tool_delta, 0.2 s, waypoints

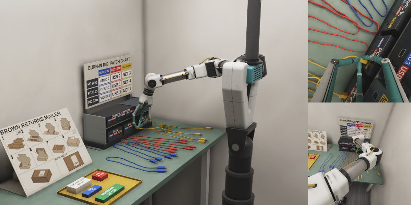R -93 724 2262, -27 96 -1, -83 -23 51, 6, tips 0 -4 198, 14 8 201, -7 4 200. Base. Camera 781, 0 25 97, 100 0 0

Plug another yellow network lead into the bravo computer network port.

R500506501499500501516t500485502i508505497m495502501 B500500500
